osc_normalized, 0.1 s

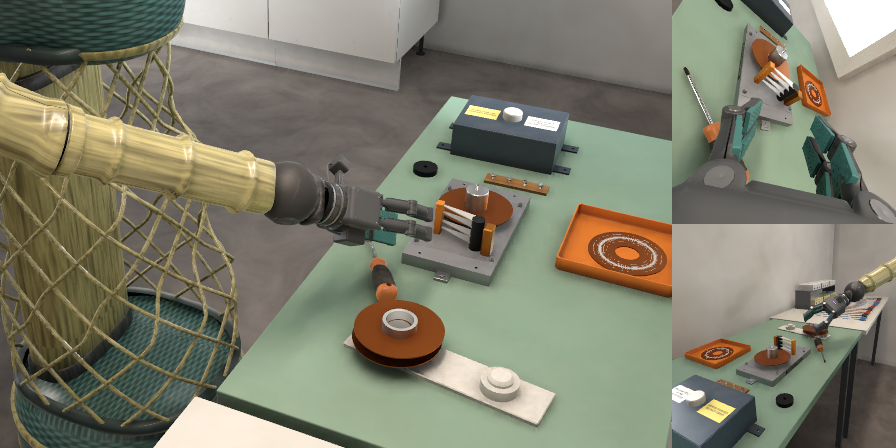R 731 -224 935, 53 70 -48, 82 -27 51, 65. Camera 1088 -1362 1701, -32 78 -54, 92 40 3

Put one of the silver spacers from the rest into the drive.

[0.045, -0.123, -0.015, -0.077, 0.126, 0.018, -0.21]
